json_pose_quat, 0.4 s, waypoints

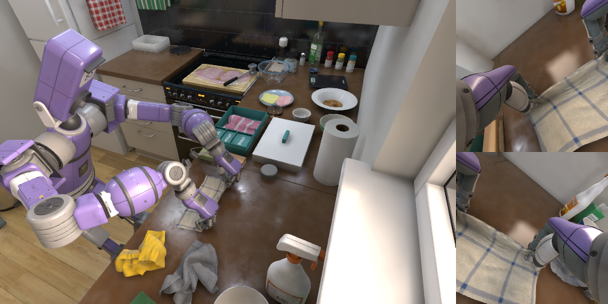R 615 -93 27, -8 2 -100, 99 -14 -8, 0, tips 16 35 124, 21 47 125, 4 45 124, -12 47 122. L 637 79 26, -9 1 -100, -99 15 9, 0, tips 14 -38 124, 22 -49 125, 5 -48 125, -13 -47 122. Base. Camera 854 -534 754, -25 71 -66, 96 29 -5
{"right": {"position": [0.615, -0.093, 0.027], "rotation": [0.033, -0.754, -0.656, 0.026], "gripper": 0.000, "thumb": [0.016, 0.035, 0.124], "index": [0.021, 0.047, 0.125], "middle": [0.004, 0.045, 0.124], "ring": [-0.012, 0.047, 0.122]}, "left": {"position": [0.637, 0.079, 0.026], "rotation": [0.030, 0.652, -0.757, -0.033], "gripper": 0.000, "thumb": [0.014, -0.038, 0.124], "index": [0.022, -0.049, 0.125], "middle": [0.005, -0.048, 0.125], "ring": [-0.013, -0.047, 0.122]}, "base": [0.000, 0.000, 0.000]}

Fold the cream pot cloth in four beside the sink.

{"right": {"position": [0.622, -0.095, 0.023], "rotation": [0.032, -0.754, -0.656, 0.024], "thumb": [0.020, 0.071, 0.105], "index": [0.018, 0.025, 0.112], "middle": [0.005, 0.036, 0.118], "ring": [-0.012, 0.048, 0.122]}, "left": {"position": [0.645, 0.079, 0.022], "rotation": [0.028, 0.653, -0.757, -0.031], "thumb": [0.021, -0.077, 0.103], "index": [0.018, -0.025, 0.112], "middle": [0.005, -0.036, 0.118]}}
